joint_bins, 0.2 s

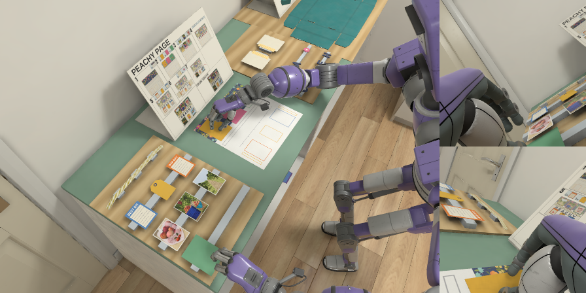R joints 80 27 -44 81 44 -42 18, 700 -68 22, 31 33 -89, 86 29 41, 8, tips 15 31 124, 15 63 126, 6 44 75, -10 40 66. L joints 73 79 -58 82 12 22 67, 610 419 76, 65 -27 -71, -65 28 -71, 20, tips 15 -30 124, 24 -64 126, 6 -64 125, -10 -40 66. Torso joints 363. Base. Camera 581 652 947, 8 -56 -82, -99 -15 0

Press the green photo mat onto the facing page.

128 128 128 128 128 128 128 34 128 127 128 128 128 128 128 128 128 128 128 128 124 122 129 119 134 135 128 53 128 128 128 128 128 128 128 128 128 128 128 128 128 128 128 128
